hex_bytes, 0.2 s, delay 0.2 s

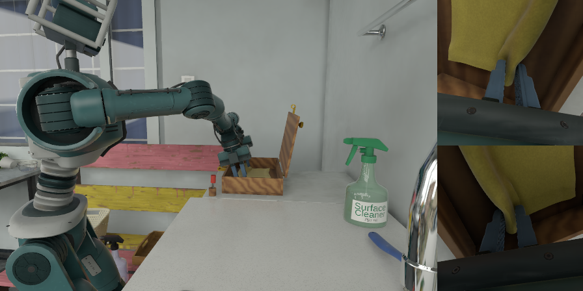R 84 291 1046, 29 96 -6, 95 -29 -14, 16. L 117 285 1285, 29 96 -4, -95 29 14, 14. Base. Camera 1236, 0 15 99, 100 0 0

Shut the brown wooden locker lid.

7E08446AF8018087E3A928237AF6B28107FE801ABF800800800
